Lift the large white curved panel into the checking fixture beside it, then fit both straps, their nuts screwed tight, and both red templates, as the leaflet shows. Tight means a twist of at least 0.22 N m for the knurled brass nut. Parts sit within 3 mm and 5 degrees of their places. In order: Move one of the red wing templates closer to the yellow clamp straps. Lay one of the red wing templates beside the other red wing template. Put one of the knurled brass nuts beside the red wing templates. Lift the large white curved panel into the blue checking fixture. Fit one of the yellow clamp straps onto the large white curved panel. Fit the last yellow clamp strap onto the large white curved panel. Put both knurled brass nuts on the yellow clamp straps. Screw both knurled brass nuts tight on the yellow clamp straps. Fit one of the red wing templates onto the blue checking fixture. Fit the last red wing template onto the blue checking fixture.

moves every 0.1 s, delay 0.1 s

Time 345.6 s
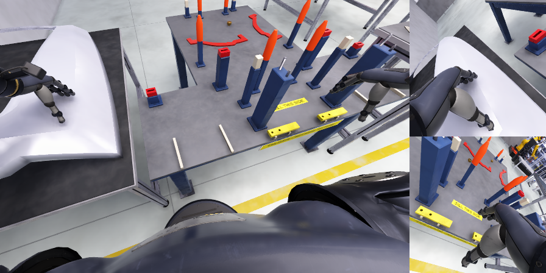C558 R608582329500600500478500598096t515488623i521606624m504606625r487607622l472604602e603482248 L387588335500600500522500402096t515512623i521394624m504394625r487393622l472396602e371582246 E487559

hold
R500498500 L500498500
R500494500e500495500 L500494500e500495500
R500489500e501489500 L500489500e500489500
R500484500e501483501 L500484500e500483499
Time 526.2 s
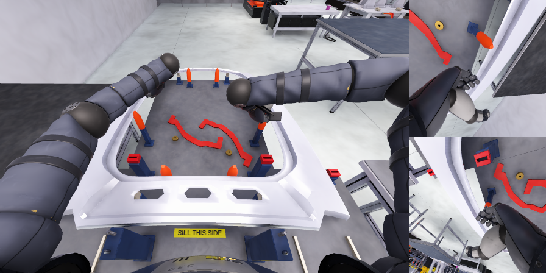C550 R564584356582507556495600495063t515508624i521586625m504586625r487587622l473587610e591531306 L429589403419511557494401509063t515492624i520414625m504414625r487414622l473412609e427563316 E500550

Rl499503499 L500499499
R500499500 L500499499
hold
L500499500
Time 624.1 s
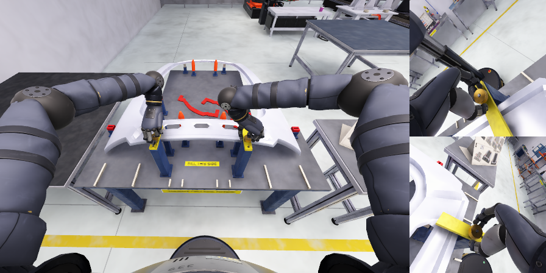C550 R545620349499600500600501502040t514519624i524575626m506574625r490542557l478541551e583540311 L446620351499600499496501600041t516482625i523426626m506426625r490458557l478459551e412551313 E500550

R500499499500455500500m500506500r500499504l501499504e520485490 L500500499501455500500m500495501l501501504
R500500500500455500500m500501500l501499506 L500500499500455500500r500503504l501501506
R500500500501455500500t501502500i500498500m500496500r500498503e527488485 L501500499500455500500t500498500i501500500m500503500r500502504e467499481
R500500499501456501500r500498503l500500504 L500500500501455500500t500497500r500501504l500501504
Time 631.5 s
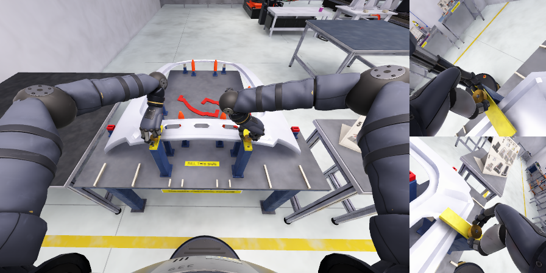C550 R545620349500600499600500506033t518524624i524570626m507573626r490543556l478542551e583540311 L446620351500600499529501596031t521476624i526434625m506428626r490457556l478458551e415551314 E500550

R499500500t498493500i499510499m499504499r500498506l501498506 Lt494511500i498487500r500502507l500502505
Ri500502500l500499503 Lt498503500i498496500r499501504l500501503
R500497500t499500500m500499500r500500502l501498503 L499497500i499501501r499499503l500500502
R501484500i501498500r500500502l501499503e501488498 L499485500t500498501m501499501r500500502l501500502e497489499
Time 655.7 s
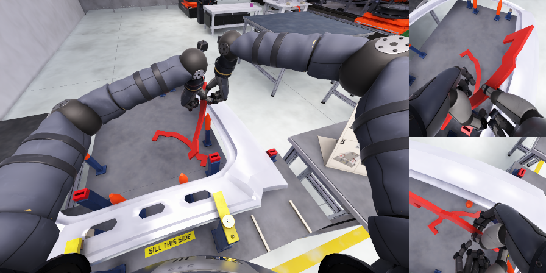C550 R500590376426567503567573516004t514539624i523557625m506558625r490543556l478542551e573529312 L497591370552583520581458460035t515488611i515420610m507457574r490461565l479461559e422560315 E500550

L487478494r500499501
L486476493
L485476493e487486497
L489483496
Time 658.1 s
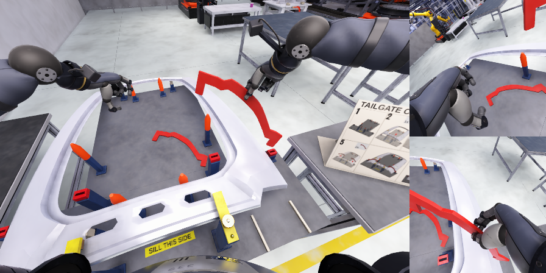C550 R538576356465593493522515596003t514540624i523558625m506558625r490543556l478542551e614522284 L428578354511599508461512409034t515487610i515420610m507457574r490460566l479461560e365552265 E500550

R516533491504479493500 L478499494501518506500
R516534491504479494500
R516534491504479494500
R515533492503479494500e509514493
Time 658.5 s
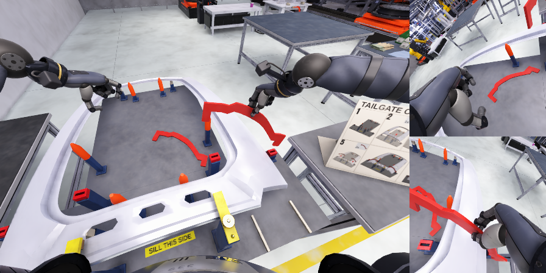C550 R545592352477597490491508599003t514540624i523558625m506558625r490543556l478542551e621531281 L420578352506600507442509419034t515487610i515420610m507457574r490460566l479461560e364552263 E500550

R511532493502484495500e505512497 L500500500
R507531495501490497500e503513500
R504531497501495499500e500511503
R501528499
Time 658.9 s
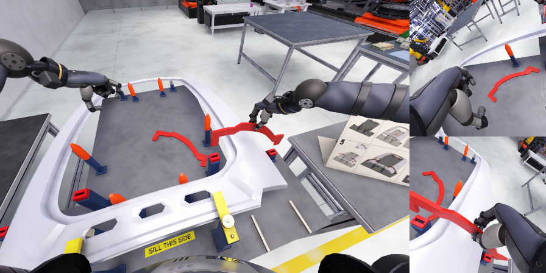C550 R550607349486598488471507595003t514540624i523558625m506558625r490543556l478542551e622537280 L420578352506600507442509419034t515487610i515420610m507457574r490460566l479461560e364552263 E500550

R500517500500500500500
R500505500
hold
hold
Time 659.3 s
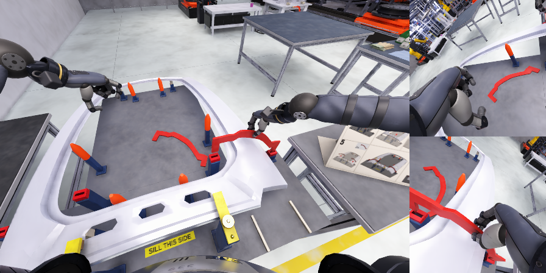C550 R550614349486598488470507595003t514540624i523558625m506558625r490543556l478542551e622538281 L420578352506600507442509419034t515487610i515420610m507457574r490460566l479461560e364552263 E500550

hold
R500500499501500499500
R499503499502500498500
R499504499503500498500
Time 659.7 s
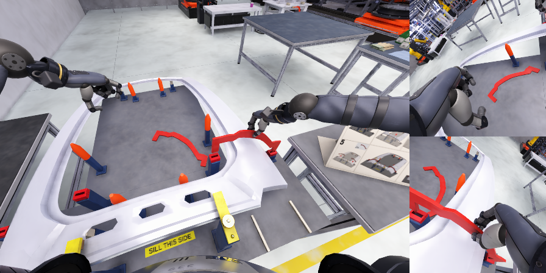C550 R550614349487599489470506595003t514540624i523558625m506558625r490543556l478542551e622539281 L420578352506600507442509419034t515487610i515420610m507457574r490460566l479461560e364552263 E500550

R499504499503500498500
R499504499503500498500
R499503498502500498500
R499501499
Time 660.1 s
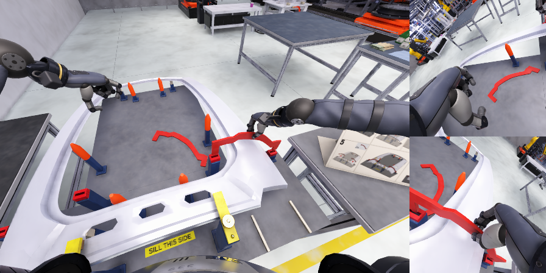C550 R549616349490599494470503595003t514540624i523558625m506558625r490543556l478542551e622540282 L420578352506600507442509419034t515487610i515420610m507457574r490460566l479461560e364552263 E500550

R499499500501500499500
hold
R500499499
hold
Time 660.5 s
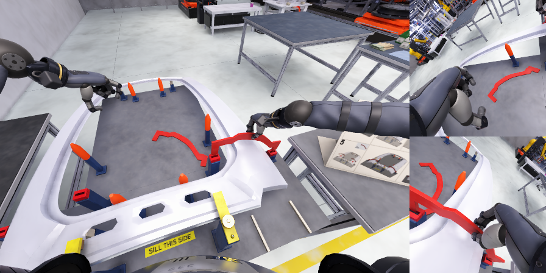C550 R549617349491599494471503596003t514540624i523558625m506558625r490543556l478542551e621540282 L420578352506600507442509419034t515487610i515420610m507457574r490460566l479461560e364552263 E500550

Rm500490495
hold
R500502500
R500505500
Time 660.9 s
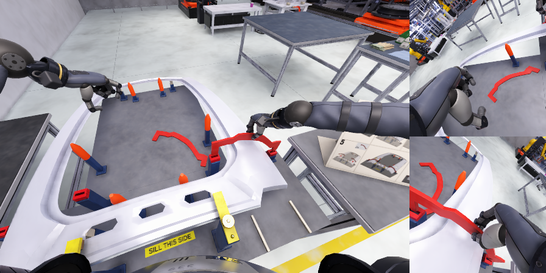C550 R549617349491599494471503596003t514540624i523558625m506558625r490543556l478542551e621540282 L420578352506600507442509419034t515487610i515420610m507457574r490460566l479461560e364552263 E500550

R500506500
R500506500
hold
R500500500
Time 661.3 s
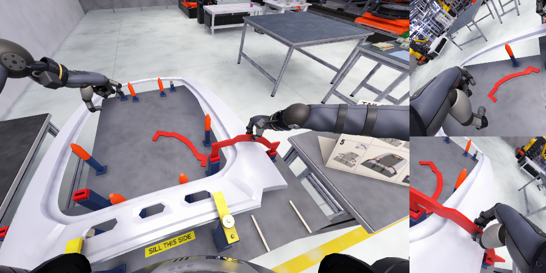C550 R549620349491599494471503596003t514540624i523558625m506558625r490543556l478542551e621542283 L420578352506600507442509419034t515487610i515420610m507457574r490460566l479461560e364552263 E500550

R500500500
R499502500
R500502500
R500502499
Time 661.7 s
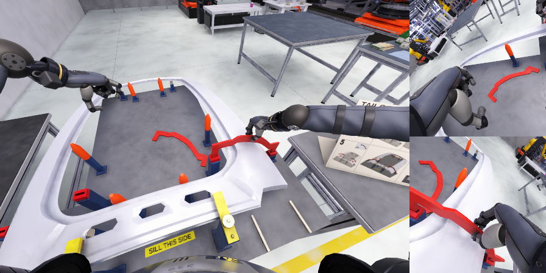C550 R549621349491599494471503596003t514540624i523558625m506558625r490543556l478542551e621542283 L420578352506600507442509419034t515487610i515420610m507457574r490460566l479461560e364552263 E500550

hold
hold
R500499499
R500499498
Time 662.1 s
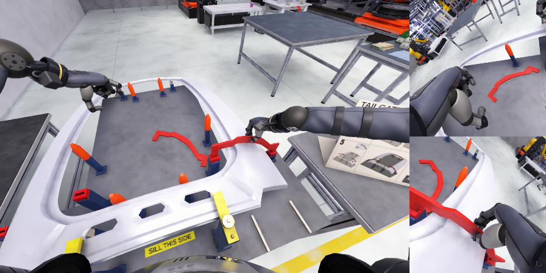C550 R549622349491599494471503596003t514540624i523558625m506558625r490543556l478542551e621542283 L420578352506600507442509419034t515487610i515420610m507457574r490460566l479461560e364552263 E500550

R500500498
Rt503516493
hold
R499499501
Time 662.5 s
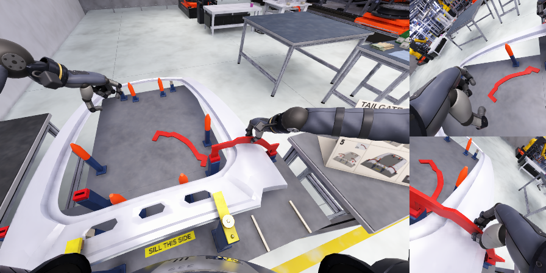C550 R549622348491599494471503596003t515540624i523558625m506558625r490543556l478542551e621543283 L420578352506600507442509419034t515487610i515420610m507457574r490460566l479461560e364552263 E500550

R499499502
R499499502
R500500500
R500501498
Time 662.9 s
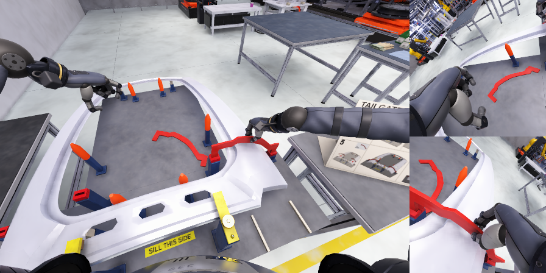C550 R549622349491599494471503596003t515540624i523558625m506558625r490543556l478542551e621543284 L420578352506600507442509419034t515487610i515420610m507457574r490460566l479461560e364552263 E500550

hold
hold
hold
R500502499
R500506499
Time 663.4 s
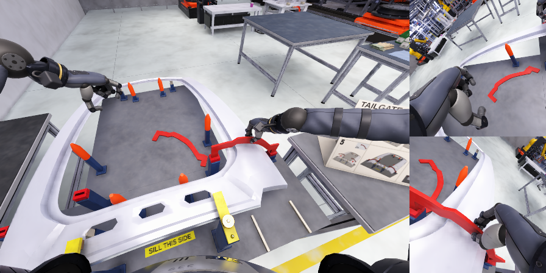C550 R549623349491599495471503596003t515540624i523558625m506558625r490543556l478542551e621543283 L420578352506600507442509419034t515487610i515420610m507457574r490460566l479461560e364552263 E500550

R500508499m499489494
R500507500
R500504500
hold
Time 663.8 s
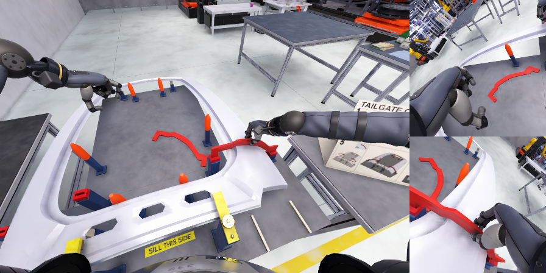C550 R549626349491599495470502596003t515540624i523558625m506558625r490543556l478542551e621545284 L420578352506600507442509419034t515487610i515420610m507457574r490460566l479461560e364552263 E500550

hold
hold
R500501499t502512495i499495498m499492496
Rt501504499i500498500m500497499e499497501
Rt500499500i500501500m500501500
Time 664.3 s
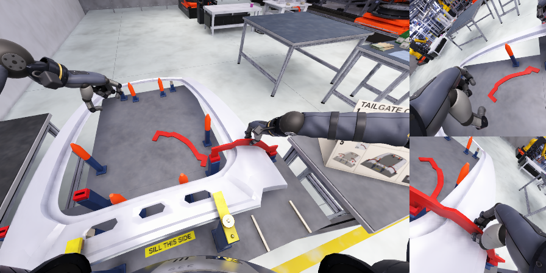C550 R549626349491599495471502596003t515539623i523557625m506557625r490543556l478542551e621545284 L420578352506600507442509419034t515487610i515420610m507457574r490460566l479461560e364552263 E500550

Rt500498500i500503500m500502500
Rt500497500i500504500m500504500
Rt500496500i500505500m500504500
Rt500488500i500510500m500510500r500498504l500498503
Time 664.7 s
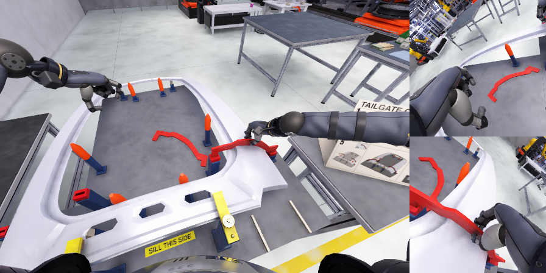C550 R549627349491599494471503596010t515536624i523561625m506561625r490543556l478542551e620544284 L420578352506600507442509419034t515487610i515420610m507457574r490460566l479461560e364552263 E500550

Ri500508500r500499504l501497505
Rr500498507l501497505
Rt500496500l501499504
R500497500r500500504l500500504
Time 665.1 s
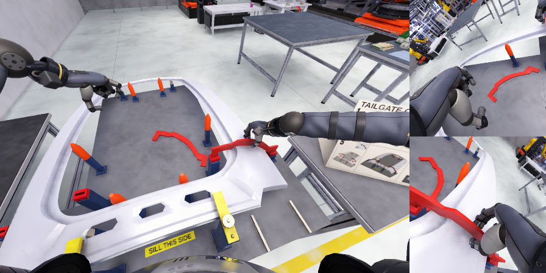C550 R549627349491599494471503596029t514525624i523570625m506569625r490541562l479539556e620544284 L420578352506600507442509419034t515487610i515420610m507457574r490460566l479461560e364552263 E500550

R500483500r500500502
R501468500t501498500i500501500m500501500r500500502
R506462500501499500500
R512462500502496500500t500496500i500504500m500504500r500500502
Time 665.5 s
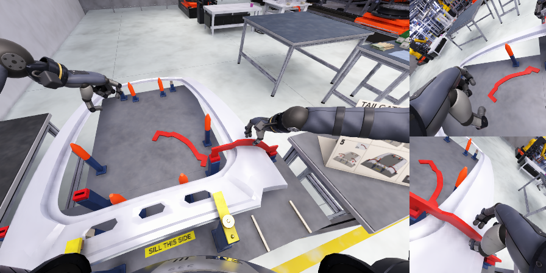C550 R550617349491599495470502596032t515523624i523570625m506570625r490541565l478539559e622540281 L420578352506600507442509419034t515487610i515420610m507457574r490460566l479461560e364552263 E500550

R525461501503493499500e515487473
R537460501505490499500t500495500i500505500m500505500e518491465
R542459501506488499500i500504500m500504500
R542458501506488498500t500495500i500504500m500504500
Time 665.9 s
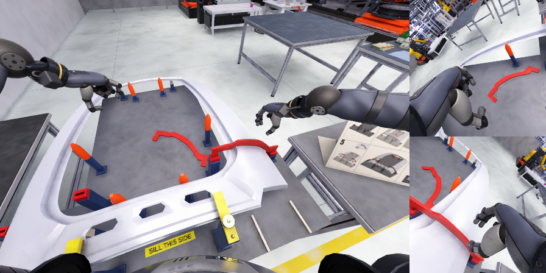C550 R562600349492600500460497591041t515519624i523575625m506575625r490541566l478539559e630537266 L420578352506600507442509419034t515487610i515420610m507457574r490460566l479461560e364552263 E500550

R541458502505488497500t500495500i500505500m500505500
R538462502505488497500
R523477501503492499500
R508492500
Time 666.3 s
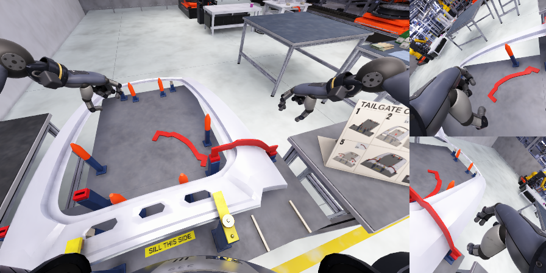C550 R579583350495600508445491583052t515514624i523580625m506580625r490541566l478539559e634539257 L420578352506600507442509419034t515487610i515420610m507457574r490460566l479461560e364552263 E500550

hold
R499500500500500499500
hold
hold
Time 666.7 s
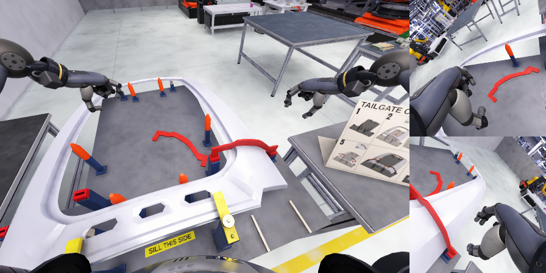C550 R580582350495600507444491582052t515513624i523580625m506581625r490541566l478539559e634539257 L420578352506600507442509419034t515487610i515420610m507457574r490460566l479461560e364552263 E500550

R500501500
hold
R500498500 L500498500
R500492500e500491500 L500492500e500490500
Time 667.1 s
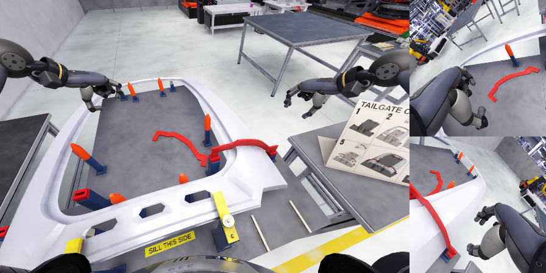C550 R580583350495600507444491582052t515513624i523580625m506581625r490541566l478539559e633539257 L420578352506600507442509419034t515487610i515420610m507457574r490460566l479461560e364552263 E500550

R500487500e500485500 L500487500e500484499
R500487500e500485500 L500487499e500485499
R500493499e500493500 L500494499e499493501
R500498500
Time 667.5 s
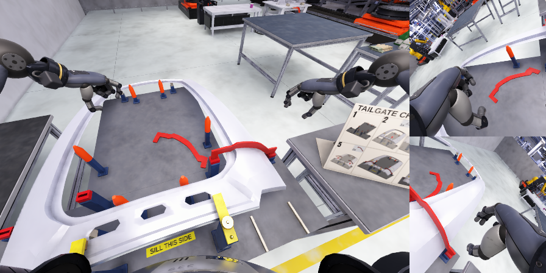C550 R580583350495600507444491582052t515513624i523580625m506581625r490541566l478539559e633539257 L420578353506600508442509419034t515487610i515420610m507457574r490460566l479461560e364551263 E500550

hold
hold
hold
R501499499 B500500501
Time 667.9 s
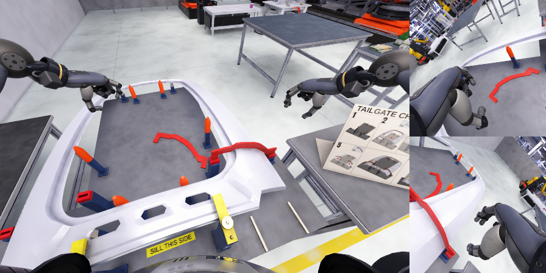C550 R580583350495600507444491582052t515513624i523580625m506581625r490541566l478539559e633539257 L420578352506600507442509419034t515487610i515420610m507457574r490460566l479461560e364551263 E500550

B499500505
B496500513
L500500500 B493500524
R498499499 B489500535
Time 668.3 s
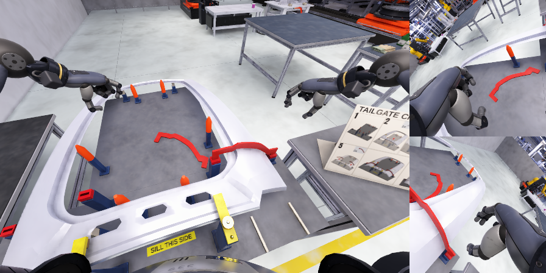C550 R580583350495600507444491582052t515513624i523580625m506581625r490541566l478539559e633539257 L420578352505600507442509419034t515487610i515420610m507457574r490460566l479461560e363551261 E500550

L498499498 B486499544
R498499499 L498499497 B483499553
L498499498 B481499561
B479499567
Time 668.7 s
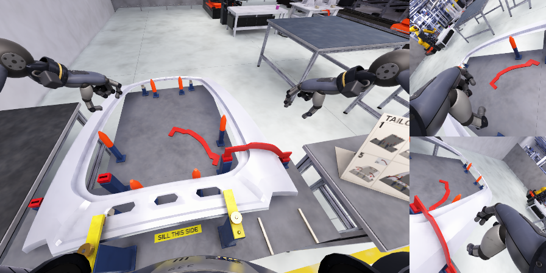C550 R580583350495600507444491582052t515513624i523580625m506581625r490541566l478539559e632539259 L420578352506600507442509419034t515487610i515420610m507457574r490460566l479461560e363551258 E500550

B477498572
L500500499 B476498576
R499499499 B476498578
B475498579
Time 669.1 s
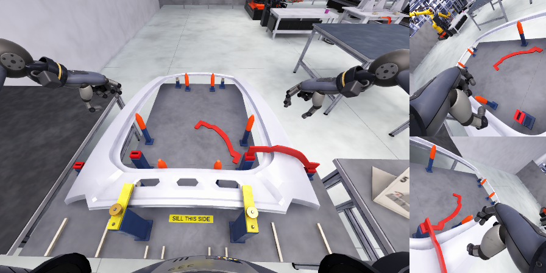C550 R580583350495600507444491582052t515513624i523580625m506581625r490541566l478539559e632539260 L420578352506600507442509419034t515487610i515420610m507457574r490460566l479461560e363551258 E500550

B475498579
B476498576
B477498572
B478498567
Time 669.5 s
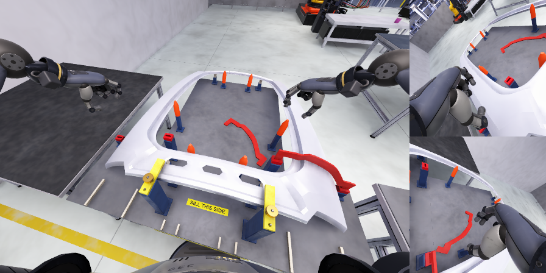C550 R580583350495600507444491582052t515513624i523580625m506581625r490541566l478539559e632538260 L420578352506600507442509419034t515487610i515420610m507457574r490460566l479461560e363551258 E500550

B480499561
B483499554
B485499546
B488499537
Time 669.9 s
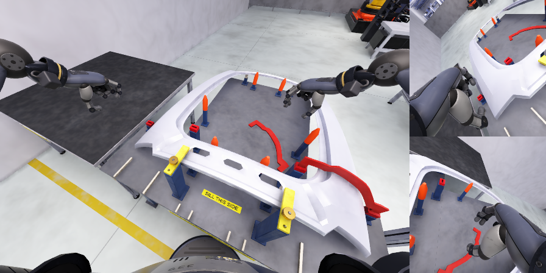C550 R580582350495600507444491582052t515513624i523580625m506581625r490541566l478539559e633538259 L420578352506600508442510419034t515487610i515420610m507457574r490460566l479461560e364551260 E500550

R502500500 L501500501 B492499526
L502500501 B495499516
R502501500 L503500502 B499500507
B509500506
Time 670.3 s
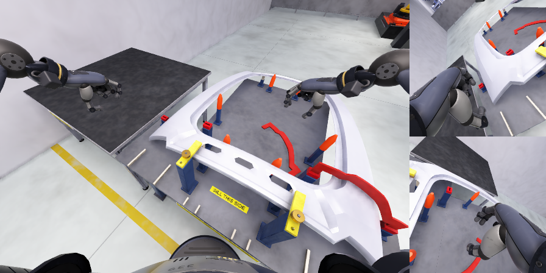C550 R580582350495600507444491582052t515513624i523580625m506581625r490541566l478539559e634539257 L420578353506600508442510419034t515487610i515420610m507457574r490460566l479461560e365551264 E500550

B523500512
B537500522
R498503507 L498504506 B548501530
B556501534
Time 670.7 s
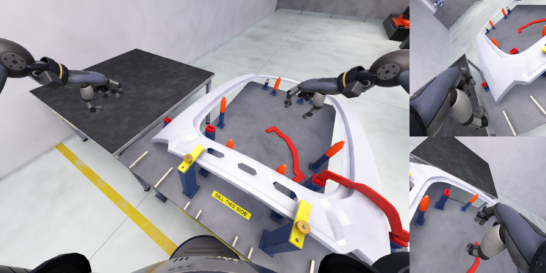C549 R580582350495600508444491582052t515513624i523580625m506581625r490541566l478539559e633539263 L420577353505600508442510419034t515487610i515420610m507457574r490460566l479461560e363552266 E500550

B558502534
L499500500 B555502532
B548501528
B538501520
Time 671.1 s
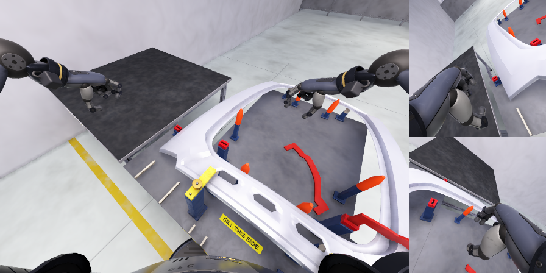C550 R580583350495600507444491582052t515513624i523580625m506581625r490541566l478539559e633539259 L420578352506600507442509419034t515487610i515420610m507457574r490460566l479461560e364551264 E500550

B524500514
R501498496 L501498497 B510500506
L501497495
hold
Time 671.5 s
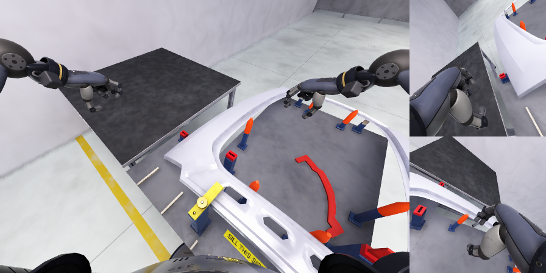C550 R580583350495600507444492582052t515513624i523580625m506581625r490541566l478539559e634539256 L420578352506600507442509419034t515487610i515420610m507457574r490460566l479461560e365551262 E500550

hold
hold
hold
hold
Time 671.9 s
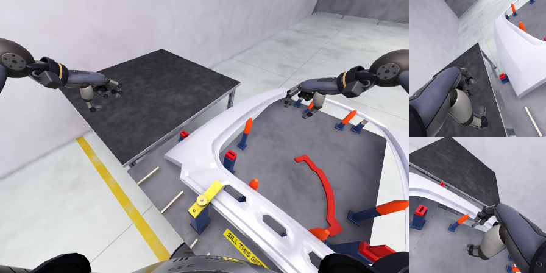C550 R580583350495600507444491582052t515513624i523580625m506581625r490541566l478539559e633539257 L420578353506600507442509419034t515487610i515420610m507457574r490460566l479461560e364551263 E500550

hold
hold
hold
Li500499500
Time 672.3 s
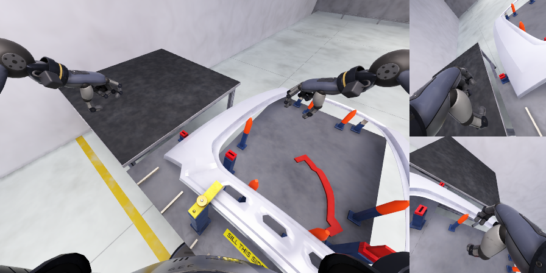C550 R580582350495600507444491582052t515513624i523580625m506581625r490541566l478539559e634539257 L420577353506600508442509419034t515487610i515420610m507457574r490460566l479461560e364551264 E500550

Lt501502504i500496506m499500506
Lt502508510i502487512m498493525
Lt501517513i506480513m498468545
Lt498521509i507481507m497443542
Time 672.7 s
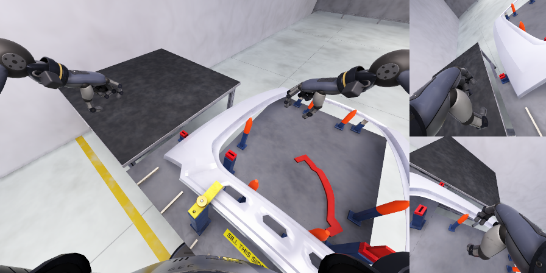C550 R580583350495600507444491582052t515513624i523580625m506581625r490541566l478539559e634539257 L420578353506600507442509419045t517492617i516410620m506454591r490460566l479461560e364551263 E500550

Lt499516503i506490502m500452525
Li503496500m503467506
Lt500503499i502499500m503486500
hold
